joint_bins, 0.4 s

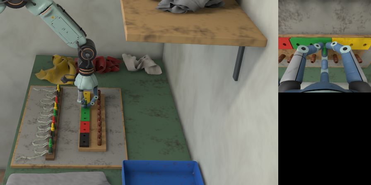R joints -4 49 84 -1 42 -55, 571 43 859, 1 0 -100, 51 86 0, 7, tips 0 -11 146, 10 6 146, -10 6 147. Torso joints 306. Base. Camera 556 -1575 1861, 13 86 -50, 99 -10 8

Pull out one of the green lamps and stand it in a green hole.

128 130 127 128 127 128 0 128 127 128 129 128 128 126 129 129 128 128 128 128
